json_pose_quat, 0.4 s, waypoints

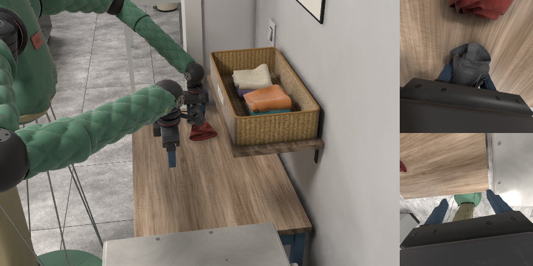R 534 -353 1092, 0 25 -97, 0 -97 -25, 90. L 683 363 796, 1 -2 -100, -100 -1 0, 50. Base. Camera 495 -1550 1871, 9 85 -52, 99 -12 -3
{"right": {"position": [0.534, -0.353, 1.092], "rotation": [0.125, -0.992, -0.002, 0.001], "gripper": 0.090}, "left": {"position": [0.683, 0.363, 0.796], "rotation": [0.004, 0.712, -0.702, 0.008], "gripper": 0.050}, "base": [0.000, 0.000, 0.000]}

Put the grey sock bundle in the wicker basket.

{"left": {"position": [0.682, 0.360, 0.801], "rotation": [0.005, 0.712, -0.702, 0.007], "gripper": 0.040}}
